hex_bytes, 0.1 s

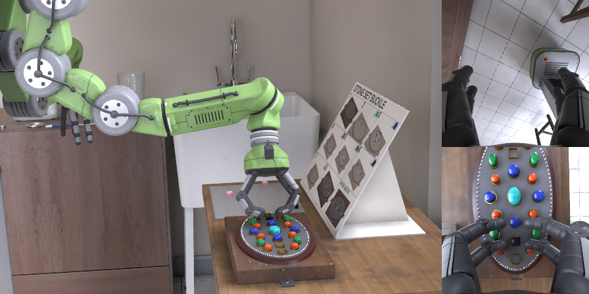R 82 488 1427, 3 91 -42, -100 0 -7, 23, tips 18 -20 131, 18 19 130, -18 20 131, -18 -20 130. L -458 455 2163, 0 100 0, 48 0 -88, 126, tips 18 74 147, 18 -74 147, -18 -74 147, -18 74 147. Base. Camera 541, -1 23 97, 100 4 0

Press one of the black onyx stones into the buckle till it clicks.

80D8007E0800800800D0E8008008008008008008007EC7FE800800800800800800800800800000800800800800800800800800800800800800800800800
